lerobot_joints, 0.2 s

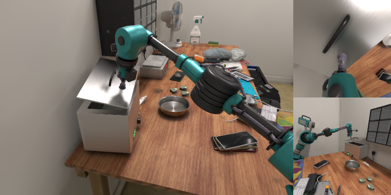R joints 144 39 -87 13 -102 93 1, 605 -481 232, 24 -12 -96, -49 -87 -1, 0. Torso joints 293. Camera 356 98 554, 23 -83 -50, -96 -27 0
{"j1.pos": 143.9, "j2.pos": 39.4, "j3.pos": -86.9, "j4.pos": 13.0, "j5.pos": -102.2, "j6.pos": 93.0, "j7.pos": 1.1, "grip.pos": 0, "t1.pos": 293.1}

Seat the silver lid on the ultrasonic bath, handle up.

{"j1.pos": 141.7, "j2.pos": 39.5, "j3.pos": -86.5, "j4.pos": 12.6, "j5.pos": -101.7, "j6.pos": 91.0, "j7.pos": 0.9, "grip.pos": 0, "t1.pos": 293.1}
